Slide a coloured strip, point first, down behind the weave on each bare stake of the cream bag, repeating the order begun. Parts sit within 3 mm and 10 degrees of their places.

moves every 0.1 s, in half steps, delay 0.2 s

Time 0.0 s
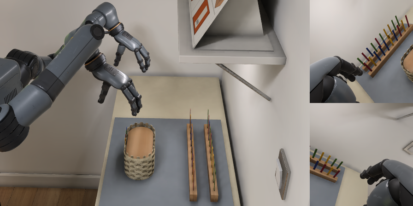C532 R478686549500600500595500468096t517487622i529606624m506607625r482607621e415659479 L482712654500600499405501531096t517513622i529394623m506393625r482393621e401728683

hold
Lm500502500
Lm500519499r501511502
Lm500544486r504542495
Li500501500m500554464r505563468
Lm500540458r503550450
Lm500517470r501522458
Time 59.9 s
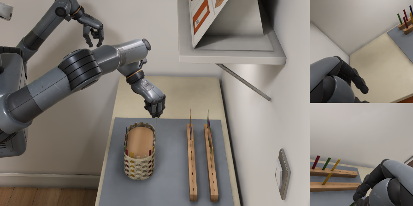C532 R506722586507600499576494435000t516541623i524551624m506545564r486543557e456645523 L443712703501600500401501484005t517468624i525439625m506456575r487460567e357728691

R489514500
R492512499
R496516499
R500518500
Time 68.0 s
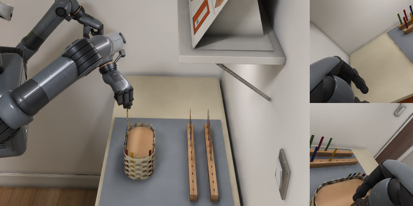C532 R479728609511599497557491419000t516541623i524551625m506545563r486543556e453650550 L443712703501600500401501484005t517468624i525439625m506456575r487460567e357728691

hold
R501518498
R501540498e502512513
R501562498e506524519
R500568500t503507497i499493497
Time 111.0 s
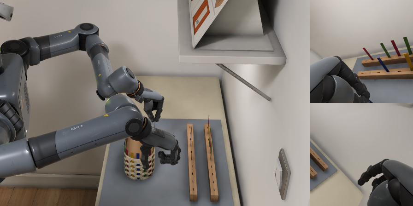C532 R509705500501600500599499516045t517505623i527588625m506544574r487540567e408668453 L505742603508600499418506443000t516460623i524449625m506455564r486458557e439691671

L498522499t500501500i500498500
L500510500t500502500i500498500
Lt501506500i501492500m500500502r500501501
Lt501508500i501491500m500501505r500501505
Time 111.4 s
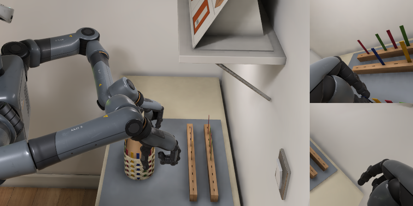C532 R509705500501600500599499516045t517505623i527588625m506544574r487540567e408668454 L505749603508600499418506443000t516462623i524448625m506455564r486458557e439694671

L500494500t501505500m500502507r500502506
L504468499m500501507r500501506
L516442502m500500506r500501505
L560440504
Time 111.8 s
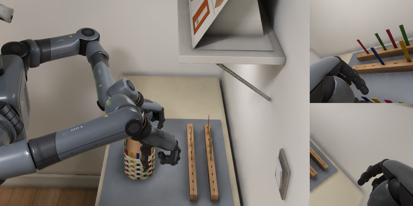C532 R509705500501600500599499516045t517505623i527588625m506544574r487540567e408668454 L505748603508600499418506443005t517469623i525439625m506457570r487459562e439693671

L604458505r500500502e527480461
L630480506e535486444
L635496508e535494432
L629504507e536506423
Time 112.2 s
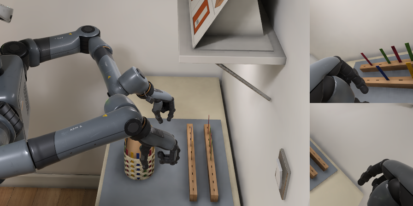C532 R509704501501600500599499516045t517505623i527588625m506544574r487540567e408668453 L521737604508600499418506443005t517469623i525438625m506456574r487460566e444689663

L617502505e533508418
L590500504
L560502504
L531500502
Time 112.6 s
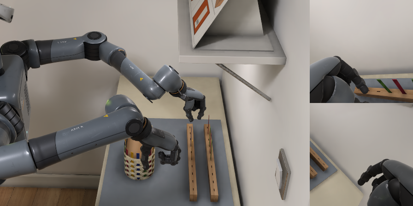C532 R509705500501600500599499516045t517505623i527588625m506544574r487540567e408668453 L547737605508600500418506443005t517469623i525438625m506456574r487460566e450690646

hold
hold
hold
L513526500
